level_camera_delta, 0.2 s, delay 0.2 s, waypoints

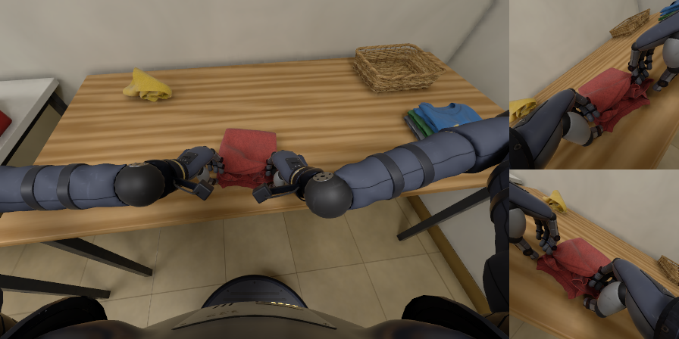R 44 454 290, -23 96 19, -14 -22 96, 23, tips 15 25 125, 20 62 125, 4 63 125, -13 62 122, -28 64 110. L -100 453 300, 24 96 16, -27 22 -94, 14, tips 15 -32 124, 21 -61 125, 4 -61 125, -13 -62 122, -27 -63 109. Base. Head 0 55. Camera 492, 0 82 57, 100 0 0

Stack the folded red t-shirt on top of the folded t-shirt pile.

R500490490488500498506t500499499i500507500m500506500r500508500l501508500 L496492488488500503512t500507500i500493500m500492500r500493500l500492500 E500499
